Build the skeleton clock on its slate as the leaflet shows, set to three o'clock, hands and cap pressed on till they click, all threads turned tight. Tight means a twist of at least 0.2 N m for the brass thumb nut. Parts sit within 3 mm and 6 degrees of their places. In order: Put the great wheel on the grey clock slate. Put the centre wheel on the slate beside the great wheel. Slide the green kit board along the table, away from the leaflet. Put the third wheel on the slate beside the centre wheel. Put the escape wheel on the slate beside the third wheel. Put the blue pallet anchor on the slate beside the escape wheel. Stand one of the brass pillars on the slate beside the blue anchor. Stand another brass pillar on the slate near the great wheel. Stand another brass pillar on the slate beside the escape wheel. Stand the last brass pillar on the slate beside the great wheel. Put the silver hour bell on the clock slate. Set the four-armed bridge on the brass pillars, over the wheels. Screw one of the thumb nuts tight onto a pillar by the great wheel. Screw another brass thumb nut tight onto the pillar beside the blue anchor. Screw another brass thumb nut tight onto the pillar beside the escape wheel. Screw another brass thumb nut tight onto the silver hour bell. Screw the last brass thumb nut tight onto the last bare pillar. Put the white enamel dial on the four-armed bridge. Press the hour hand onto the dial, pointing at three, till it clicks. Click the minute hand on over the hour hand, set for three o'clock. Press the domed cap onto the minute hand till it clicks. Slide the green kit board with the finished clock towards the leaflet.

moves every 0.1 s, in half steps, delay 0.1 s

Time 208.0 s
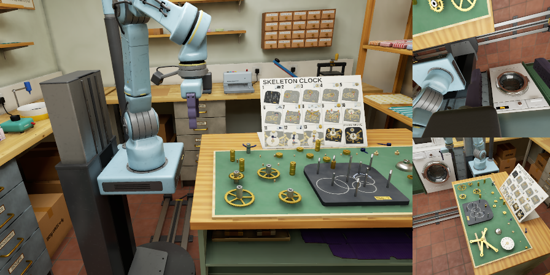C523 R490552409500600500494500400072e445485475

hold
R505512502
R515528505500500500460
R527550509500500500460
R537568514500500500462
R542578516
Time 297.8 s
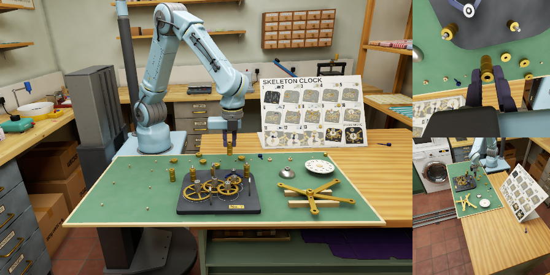C523 R518593450500600500400500507017e472495498

R526490398
R524492401
R523494408
R520498418
R515504439
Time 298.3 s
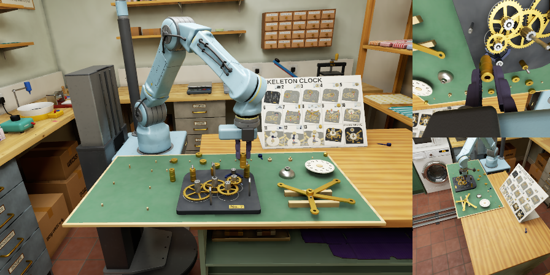C523 R525590423500600501400499506017e479507482

R510508460
R506506481
hold
hold
hold
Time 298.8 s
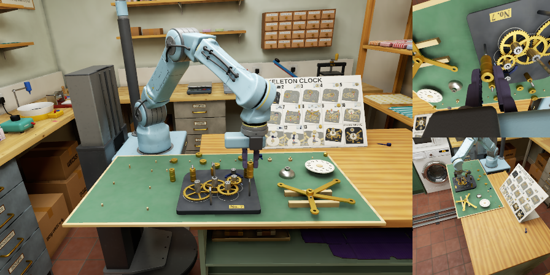C523 R528592414500600500400500506017e482514475

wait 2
R499502503
R499504503
R501508502
R500510500
R500512500
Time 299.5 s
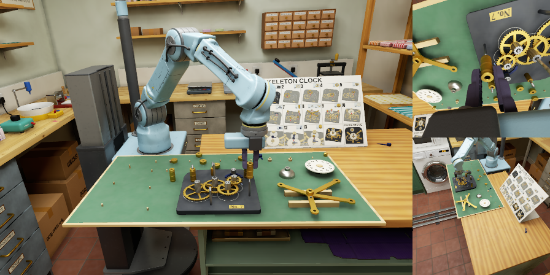C523 R528593414500600500400500506017e482514475

R500510500
R500510500
R500510500
R500512500
R500512500
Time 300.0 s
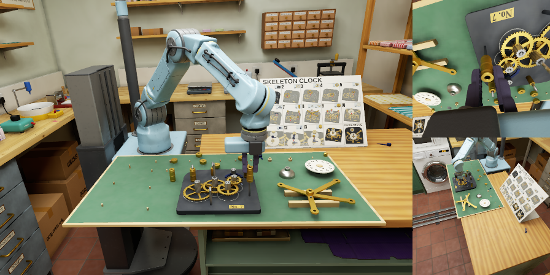C523 R528596414500600500400500506017e482515475

R500512500
R500510500
R500510500
R500510500
R500512500
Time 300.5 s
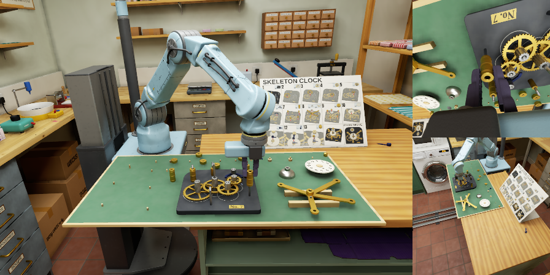C523 R528599414500600500400500506017e483516474

R498510501
R499510503
R500510500
R500512500
R500510500
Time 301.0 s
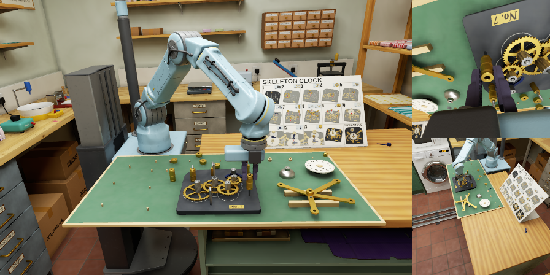C523 R528602414500600500400500506017e483517473

R500510500
R500510500
R500512500
R500510500
R500510500
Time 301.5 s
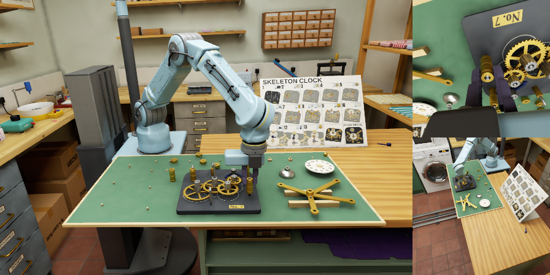C523 R528605414500600500400500506017e484518472

R501512502
R501510502500500500510
R500506500500500500507
hold
R500500500
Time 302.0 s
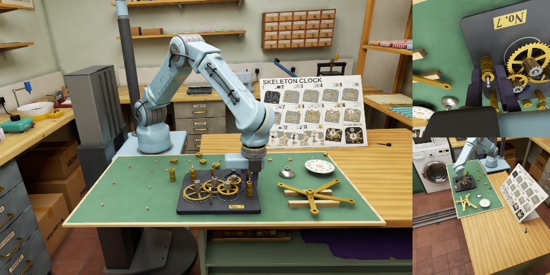C523 R528608414500600500400500506024e484519472

hold
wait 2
R502496499
R502490499
R502476499
R500458500500500500504
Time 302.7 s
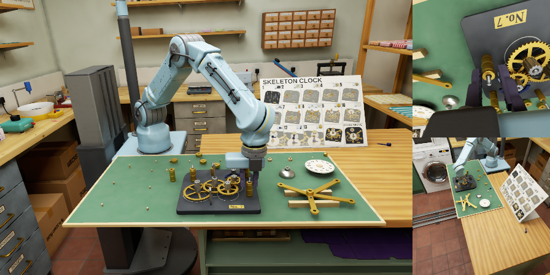C523 R528607414500600500400500506024e484519472

R500434500
R496420501
R479420512
R455436523e456452530
R434466536
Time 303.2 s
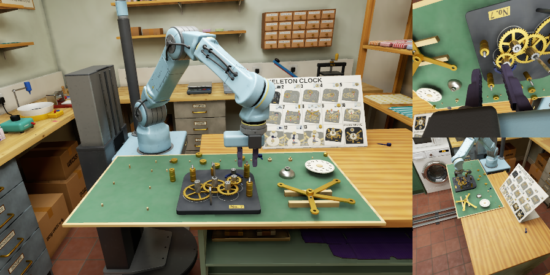C523 R526589415500600500400500506028e481512477

R421498545
R418518548500498500500
R417526546
R419530546
R419530546
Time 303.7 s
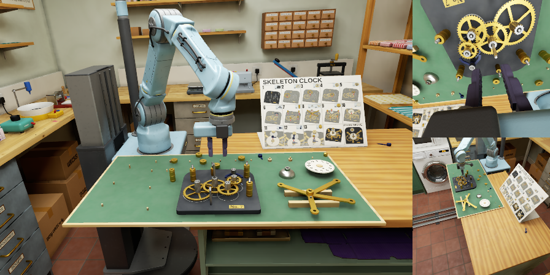C523 R505588426500600500400500505028e467499487

R417530546
R419528546
R418530548502498499500
R421530545
R429530540
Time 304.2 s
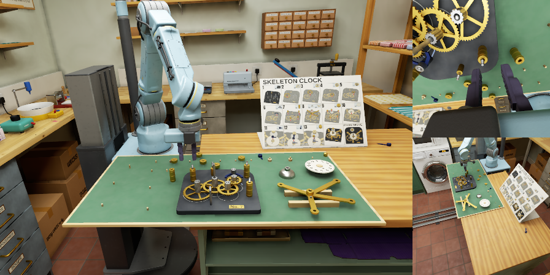C523 R482597439501600500400501505028e456492494

R439528536
R456526525
R473522514
R489512506
hold
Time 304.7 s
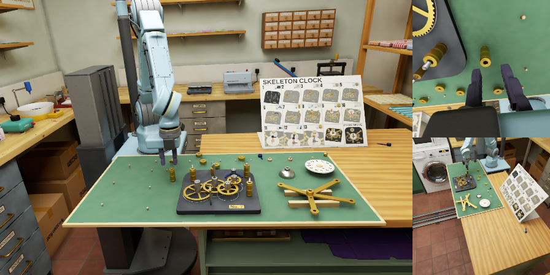C523 R468604446501600500400501504028e451491496

R500500500
hold
R502500499
R507504497498498501500
R511506494
R509508495
R504508499
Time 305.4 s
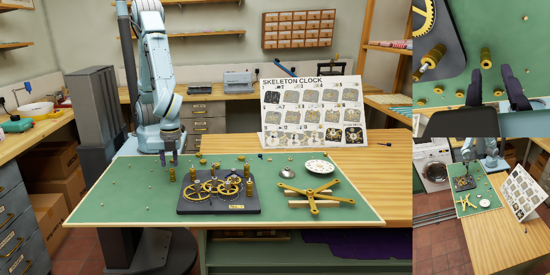C523 R469605446500600500400500503028e452491495

R500508500
R500508500
R500518500
R501528502
R498522501
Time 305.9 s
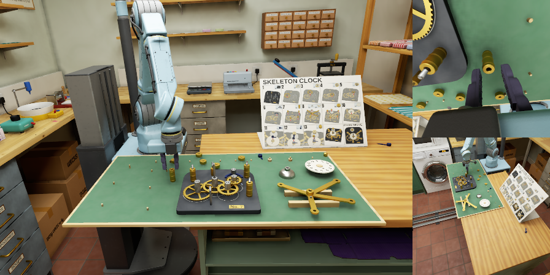C523 R469609446500600500400500504028e453492493

R496510501
R498504501
hold
hold
R500500500501500502472
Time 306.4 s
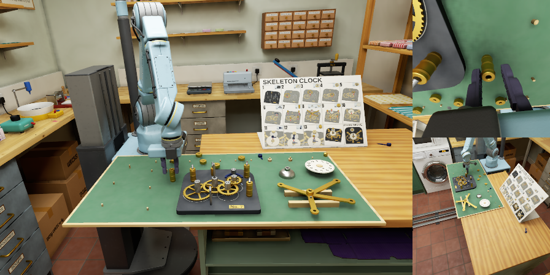C523 R469612446500600500400500503028e454494490

hold
R500500500
hold
hold
hold
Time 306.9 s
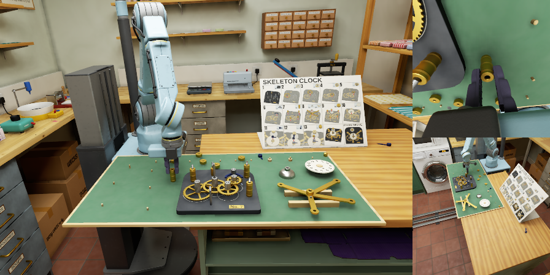C523 R469612446499600500400499503017e455494490

hold
hold
R500478500
R503454497
R511434483
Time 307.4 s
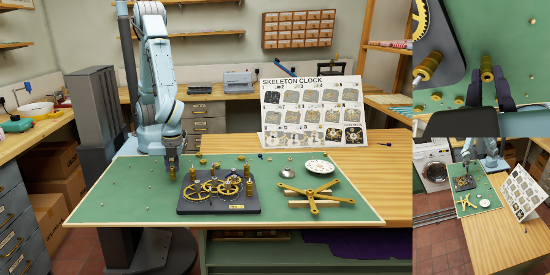C523 R469609446499600500400499504016e454493491

R523426466500502500500e486486525
R540434447
R550452430500502500500
R558474422502502499500
R561484417
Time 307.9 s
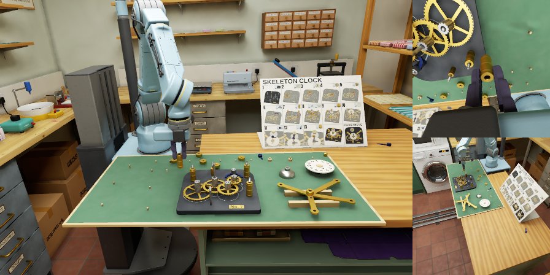C523 R479593433499600500400499505016e454492494

R562490415499502498500
R561494417497504499500
R555498424
R549500432500502500500
R538506449
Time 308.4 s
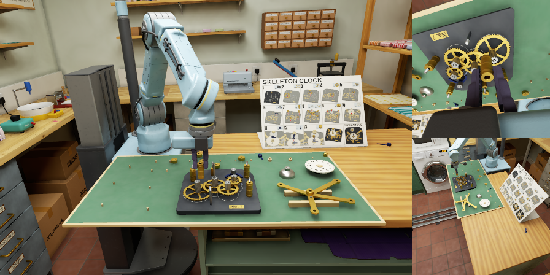C523 R495590411500600500400500507016e464502479

R524510467
R510506486
hold
R500500500
R500500500
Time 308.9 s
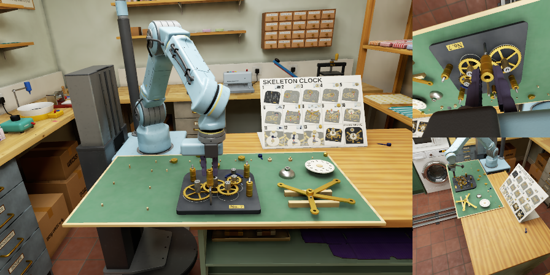C523 R500592405500600500400500508016e468508473

hold
R500502500
R499504498
R499508498
R499510498
R500512500
R500510500
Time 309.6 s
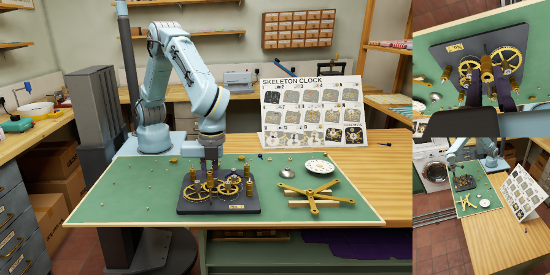C523 R500593405500600500400500508016e468509472

R500510500
R500510500
R500510500
R500510500
R500512500
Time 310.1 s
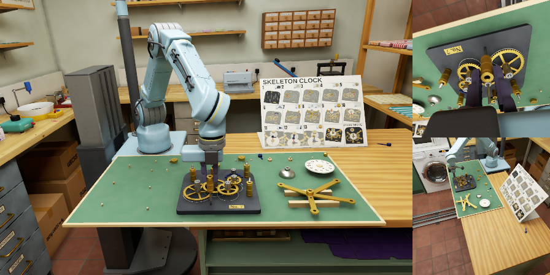C523 R500596405500600500400500508016e468510472

R500512500
R500512500
R500510500
R500510500
R500510500
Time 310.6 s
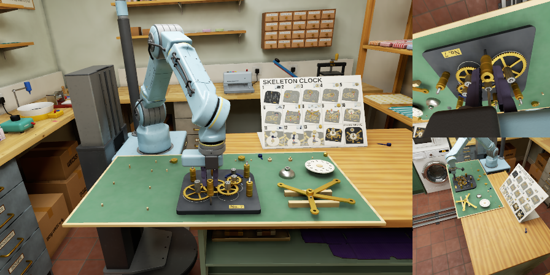C523 R500600405500600500400500508016e469511471

R500510500
R500510500
R500512500
R500512500
R500510500
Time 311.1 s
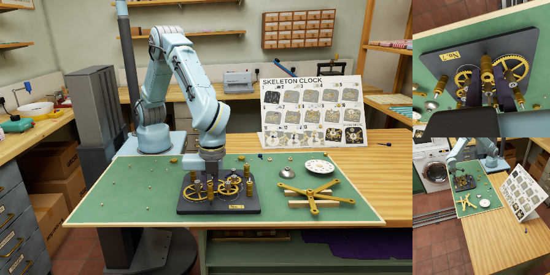C523 R500603405500600500400500508016e469512470

R500510500
R500510500
R500512500
R500512500
R500512500
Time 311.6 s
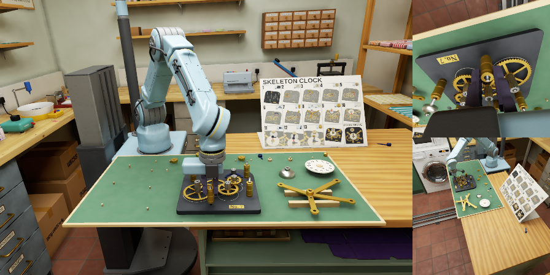C523 R500606405500600500400500508016e470513469

R500510500500502500510
R500506500500502500507
hold
hold
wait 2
R502496499
